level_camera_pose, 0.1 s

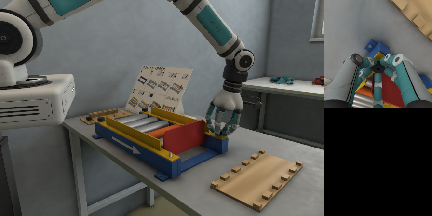R 201 292 785, -18 98 9, -90 -12 -42, 26, tips 0 -19 146, 19 -5 146, 13 18 146, -13 19 147, -21 -6 147. Base. Camera 378, 0 26 97, 100 2 0
R550573446482598509410488458026t500500500i500500500m500500500r500500500l500500500 B500500500

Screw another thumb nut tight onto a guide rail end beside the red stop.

R550573446481598510419490442027t500499500i499500500m500501500r500501500
